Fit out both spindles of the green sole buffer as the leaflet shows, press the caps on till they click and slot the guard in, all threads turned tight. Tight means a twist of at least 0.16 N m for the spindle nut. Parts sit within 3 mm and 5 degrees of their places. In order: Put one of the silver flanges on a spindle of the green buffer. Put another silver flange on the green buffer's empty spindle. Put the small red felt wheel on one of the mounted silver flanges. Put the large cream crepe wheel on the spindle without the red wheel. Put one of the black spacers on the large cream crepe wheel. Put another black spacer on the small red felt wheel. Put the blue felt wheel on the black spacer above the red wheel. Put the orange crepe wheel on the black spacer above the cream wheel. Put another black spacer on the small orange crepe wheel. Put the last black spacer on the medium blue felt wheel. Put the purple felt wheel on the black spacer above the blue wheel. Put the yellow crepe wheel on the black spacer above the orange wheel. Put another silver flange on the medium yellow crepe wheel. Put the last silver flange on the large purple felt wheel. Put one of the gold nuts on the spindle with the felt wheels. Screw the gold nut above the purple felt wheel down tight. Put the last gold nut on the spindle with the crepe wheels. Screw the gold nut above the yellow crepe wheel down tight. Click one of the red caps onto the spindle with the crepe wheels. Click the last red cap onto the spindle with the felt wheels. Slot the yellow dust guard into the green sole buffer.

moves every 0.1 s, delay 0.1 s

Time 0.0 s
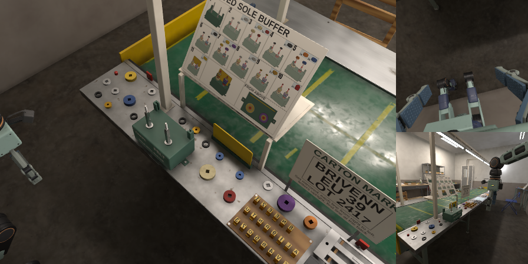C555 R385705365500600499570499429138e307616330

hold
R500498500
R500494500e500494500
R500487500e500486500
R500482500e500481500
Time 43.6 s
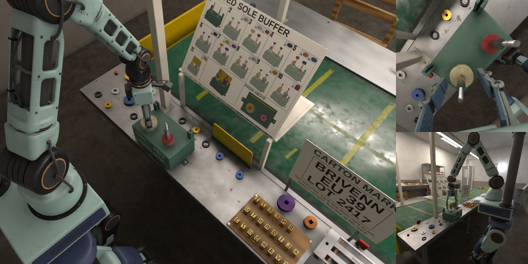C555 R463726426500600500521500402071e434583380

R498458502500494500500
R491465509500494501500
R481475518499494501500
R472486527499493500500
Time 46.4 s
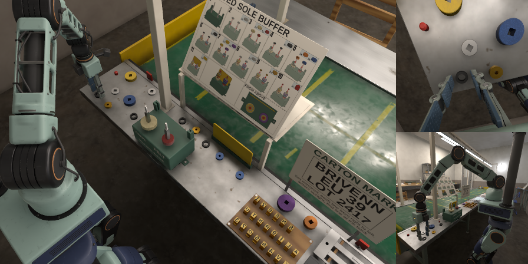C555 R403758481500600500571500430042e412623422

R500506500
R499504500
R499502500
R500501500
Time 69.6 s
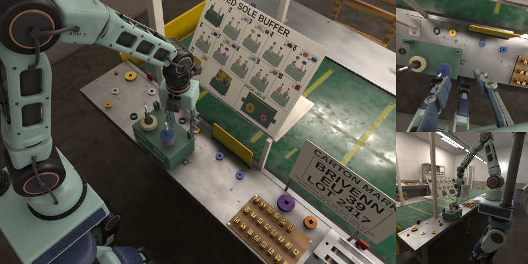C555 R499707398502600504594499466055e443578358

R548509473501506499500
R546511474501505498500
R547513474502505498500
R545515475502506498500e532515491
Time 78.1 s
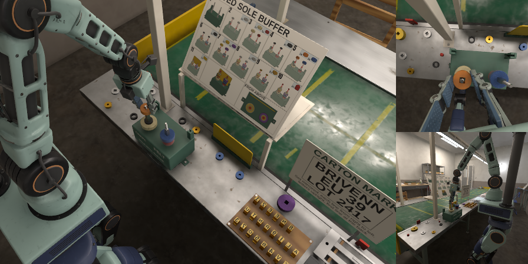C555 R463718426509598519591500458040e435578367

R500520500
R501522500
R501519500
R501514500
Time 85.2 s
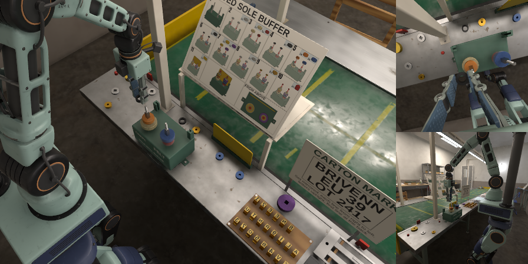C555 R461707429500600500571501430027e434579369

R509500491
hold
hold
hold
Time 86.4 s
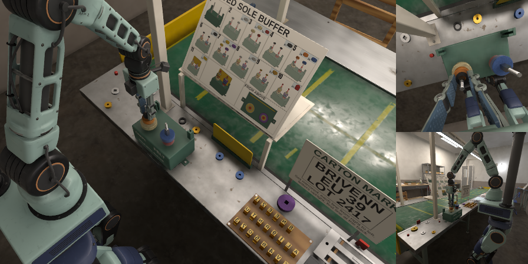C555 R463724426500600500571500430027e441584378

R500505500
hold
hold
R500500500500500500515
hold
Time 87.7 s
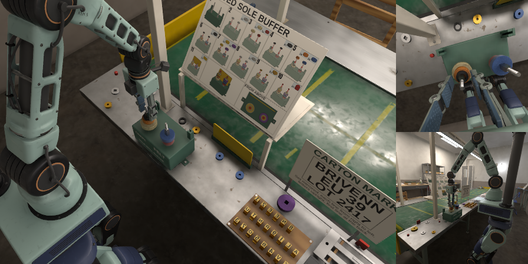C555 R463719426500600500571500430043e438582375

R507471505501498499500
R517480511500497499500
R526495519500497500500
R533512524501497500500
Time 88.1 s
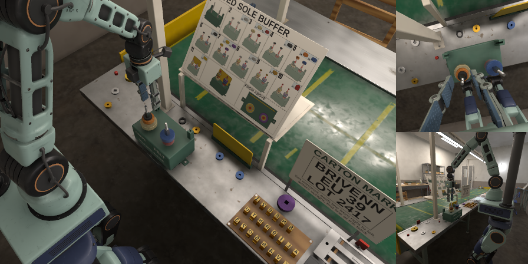C555 R469710431501600501574500433043e438581373

R535527524501496499500
R530539521501495498500
R524546518502496498500
R520549516502496498500
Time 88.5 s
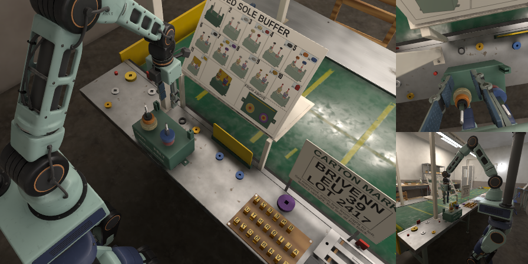C555 R482726440502600502578500438043e451592386

R518551514502496498500
R515550512503496498500
R512547510502497498500
R508541507502497498500
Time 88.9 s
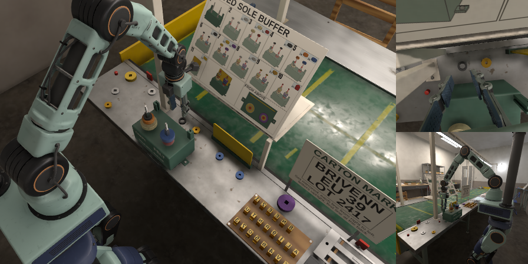C555 R489747446503600504581500442043e460607397

R504531505
R502521502
R501513500
hold
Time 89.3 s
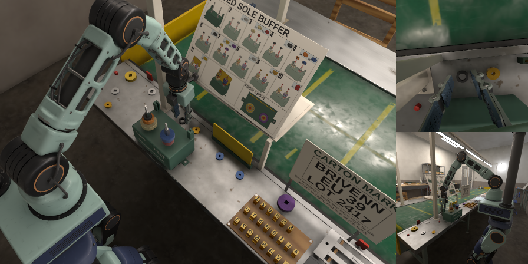C555 R491758447504600506582500443043e463614401

hold
hold
hold
R500503501
R500505501
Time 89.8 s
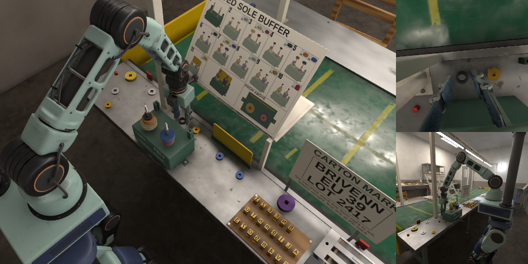C555 R491758447504600506582500443043e463615402

R500505500
R500503500
R500502500
hold
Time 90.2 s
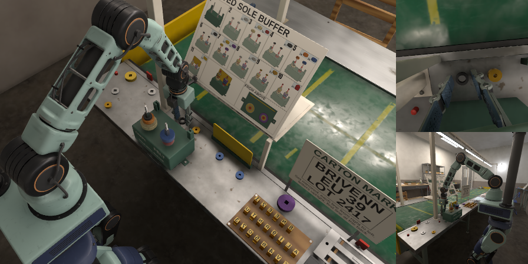C555 R491760447504600506582500443043e464616402

hold
R500500500500500500475
hold
hold
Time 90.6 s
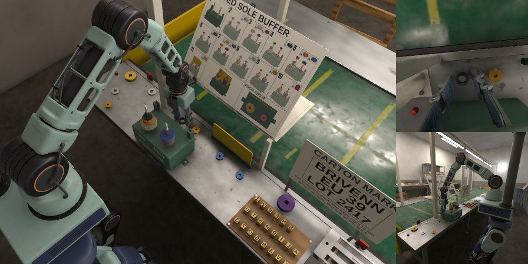C555 R491760447504600506582500443039e464616402

hold
hold
hold
R499495500
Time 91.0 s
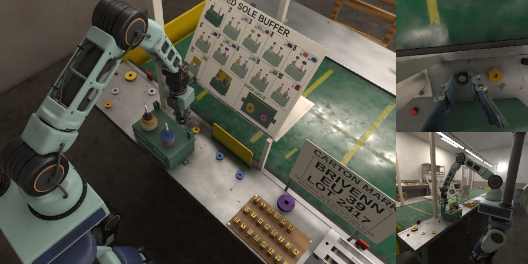C555 R491760447504600506582500443028e464616402

R499487499
R498476496
R497466491
R497459486
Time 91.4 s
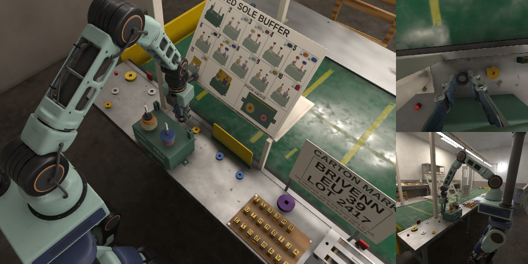C555 R490752446505600506582500443028e461608398

R496456482
R494456480
R493457477
R493459474
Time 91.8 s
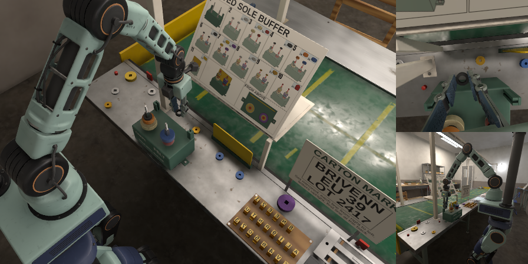C555 R488733438505600507582500443028e454593385

R493461471
R492463469
R492465467
R492470466499500501500
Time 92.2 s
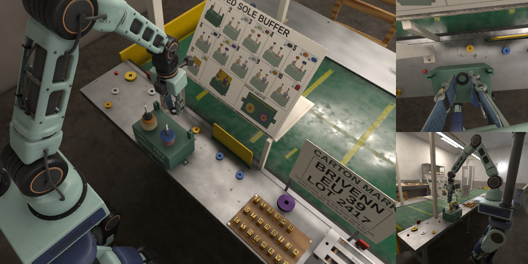C555 R485716425505600507582500443028e445582369

R491477465
R492485469
R494492477
R497497487
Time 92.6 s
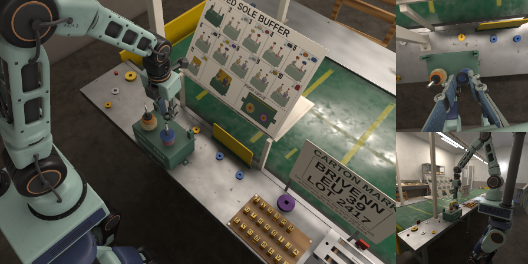C555 R481707411504600506582500443028e436576358

R499500495
hold
hold
R500510500
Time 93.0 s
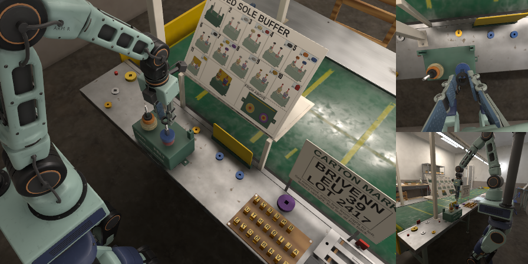C555 R481707409504600506582500443028e435576358

R499520499
R499527499
R500529500
R500527500
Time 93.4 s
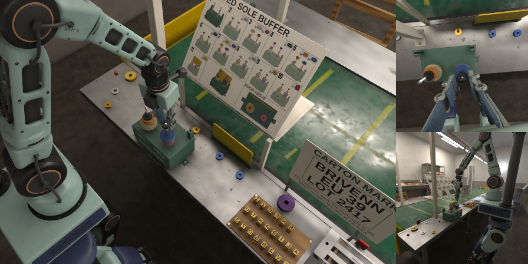C555 R480716408504600505582500443028e442579363

R500522500
R500515499
R500509499
R500504499
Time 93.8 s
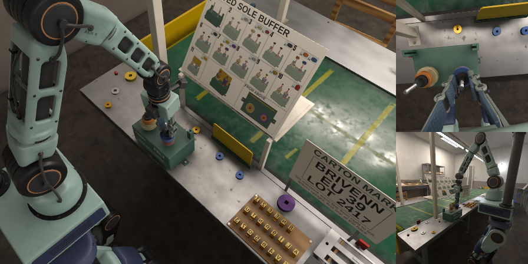C555 R480724409504600506582500443028e446582367

hold
hold
R500500499499500500514
hold
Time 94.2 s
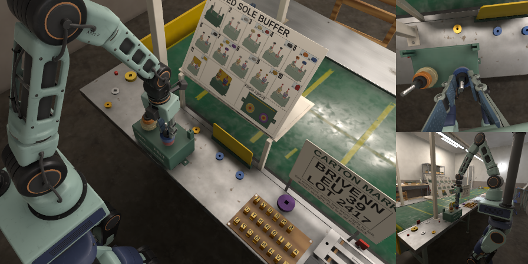C555 R481725409504600506582500443029e446582367

hold
hold
R500499501
R500490501
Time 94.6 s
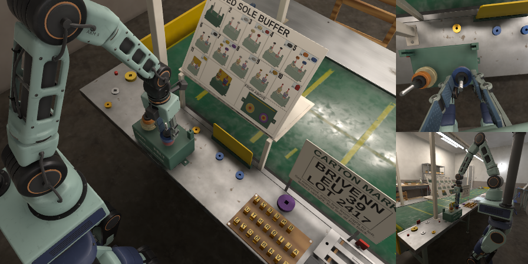C555 R481725408504600505582500443042e446582367

R500479500
R500469499501500500500
R503465498501501500528
R514467494501502500500
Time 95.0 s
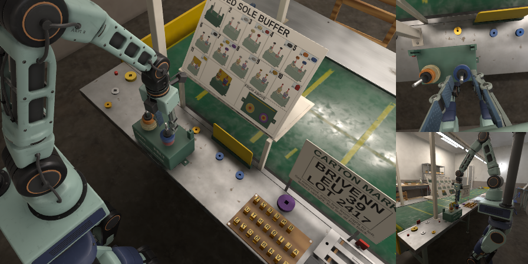C555 R481713408505600506582500443043e438577360

R526476488501501499500
R538487481501501499500
R545497477501502499500
R548506476501503499500
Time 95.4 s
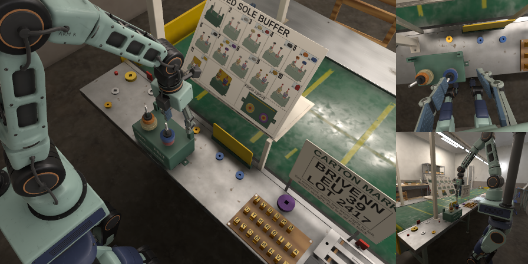C555 R496706401506600508581500441070e440577356

R548512476e531510497
R548515476501502498500
R546517477501503498500
R546519478501503498500
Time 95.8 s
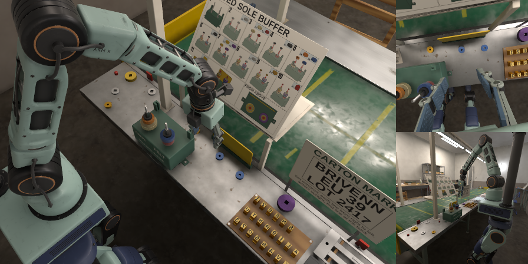C555 R517712390507599509578500438070e454582355

R545520478501502498500
R546521477501502498500
R545521478502502498500
R544523479502502498500
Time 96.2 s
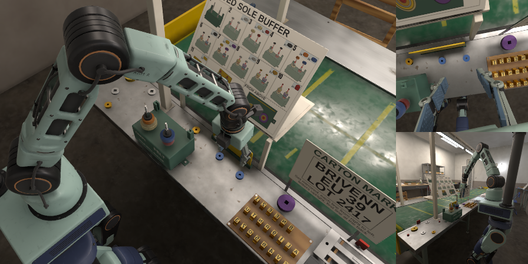C555 R537721381509599511577501436070e470592352

R544524479501502498500
R542525480501502498500
R542527480501502497500
R541530481501503497500
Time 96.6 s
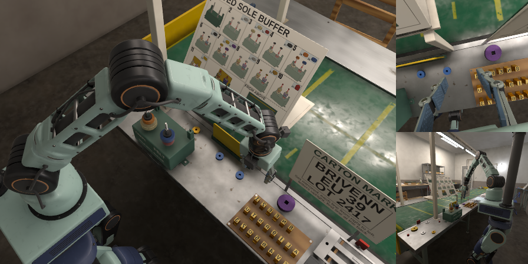C555 R556733372511599513575501434070e485605348

R540531482501503498500
R538532483501502498500
R536531485501502498500
R530528487501502498500
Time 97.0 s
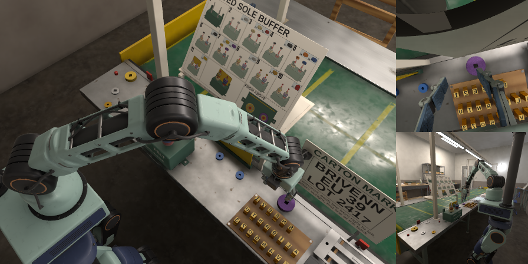C555 R572747364512598514572501431070e496622344

R523525491501501498500
R513519495
R505514499
R501507501
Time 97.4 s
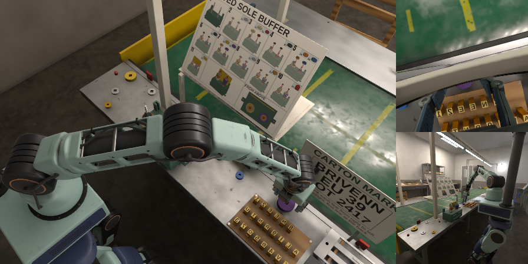C555 R579756361514598515572501430070e501632342

R500502501
hold
hold
R500505500
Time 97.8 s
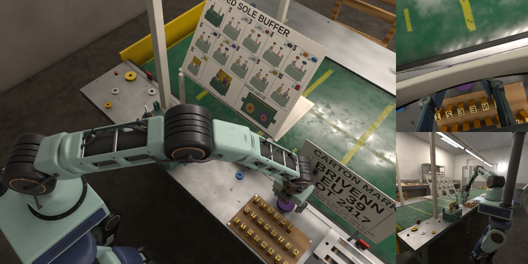C555 R579756361514598515572500430070e501632342

R500510500
R500510500
R500506501
hold
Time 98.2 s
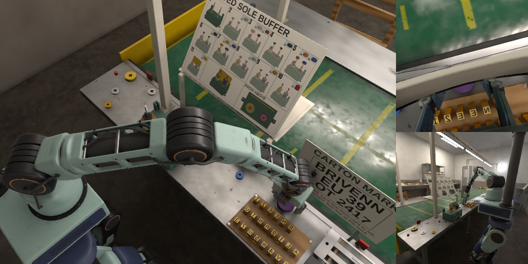C555 R579760361514598515572500430070e502635342

hold
R500500500500500500476
hold
hold
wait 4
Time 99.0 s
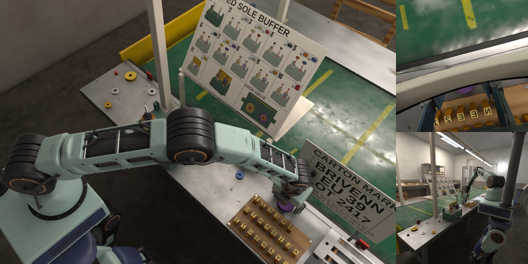C555 R579760361514598515572500430058e502635342

hold
hold
hold
R500498500
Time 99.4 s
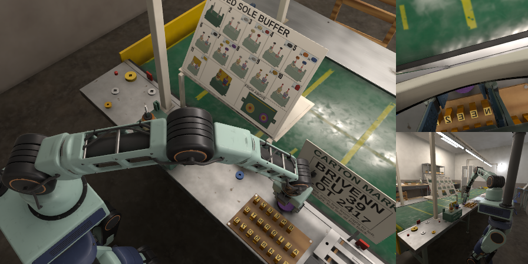C555 R579760361514598515572500430056e502635342

R499490500
R497480501
R487470506500501500500
R475466512
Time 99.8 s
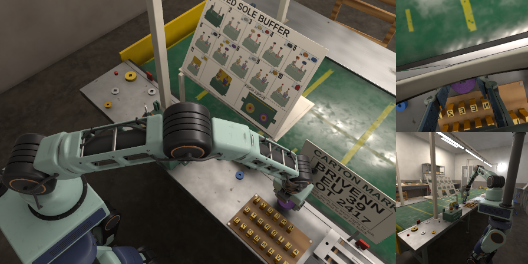C555 R576752362515598515571500430056e499627342

R466467517
R460471519
R457474520
R455476521500500501500
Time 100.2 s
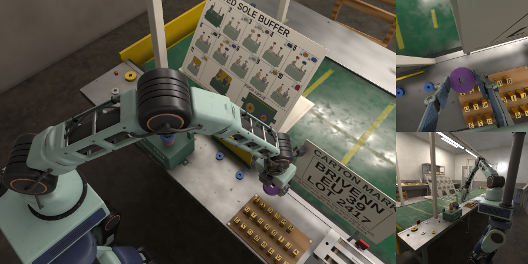C555 R560739370516598515571499430056e488609346

R454478522
R455479522
R456479522500500501500
R456478522500501501500
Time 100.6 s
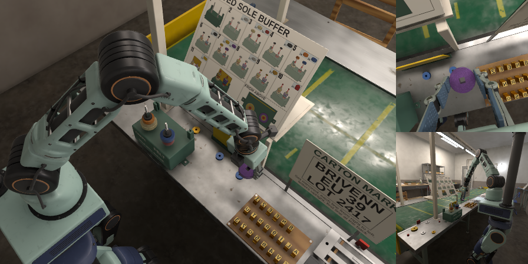C555 R540729380516598515571499429056e474595351

R455478522
R455479522
R456479522
R455479522
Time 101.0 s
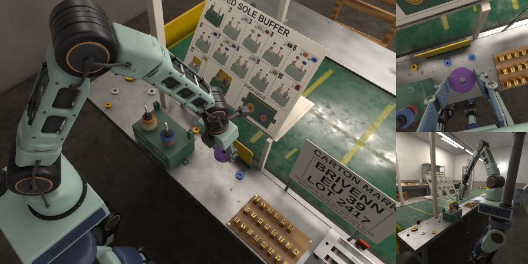C555 R521719389516598514570499429056e458584355

R454479523
R455480523
R454482523
R454485522501501501500
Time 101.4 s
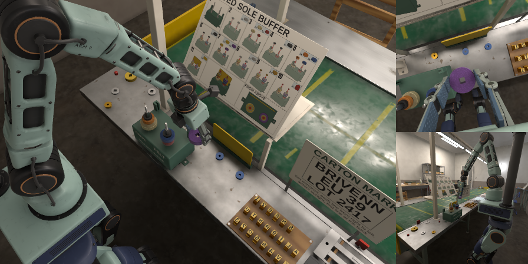C555 R501711399516598514570499429056e440577356

R454488521
R458492520
R467496515
R478499510
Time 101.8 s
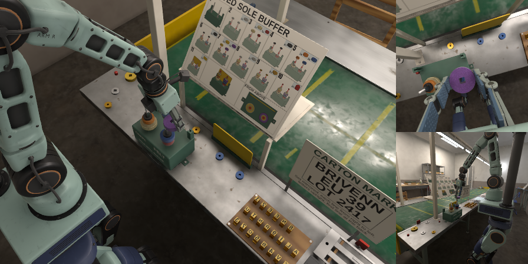C555 R483707407516598515569499428056e429575354

R490500505
R497500502500500501500
R500500500
hold
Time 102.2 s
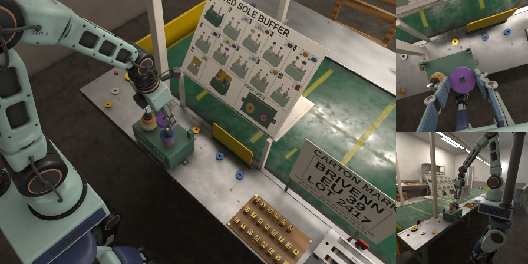C555 R480707408515598515569500428056e428574353

R501501500
R501507500
R501513501500499500500
R500517501
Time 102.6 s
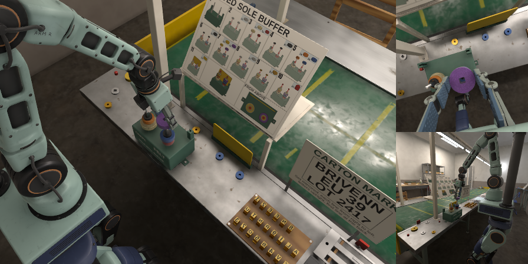C555 R480710408515598515570500428056e431575355

R500517500
R500517499
R500517499
R500516500
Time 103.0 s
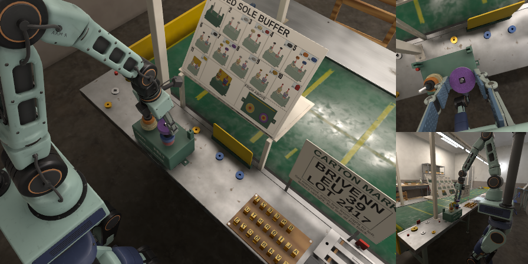C555 R480717408515598515570500429056e436577360

R500516500
R500513499
R500508499
R500504499
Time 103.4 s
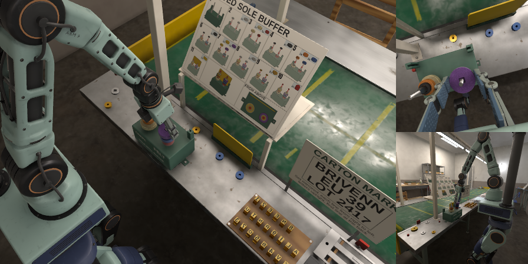C555 R480723408515598515570500429056e440579364

hold
hold
R500500500
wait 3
R500500500500500500515
hold
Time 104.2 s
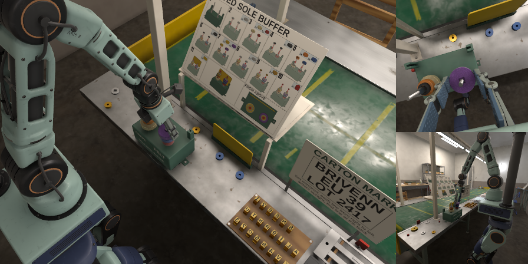C555 R480723408515598515570500429056e440579364

hold
hold
hold
hold
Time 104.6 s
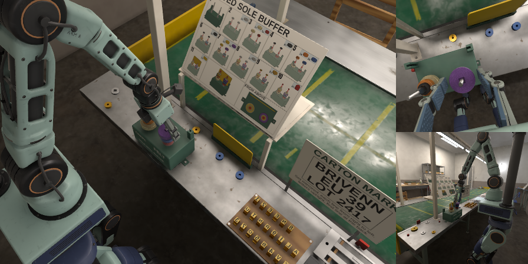C555 R480723408515598515570500429071e440579364

R500496500
R500488500
R500478500
R499471502
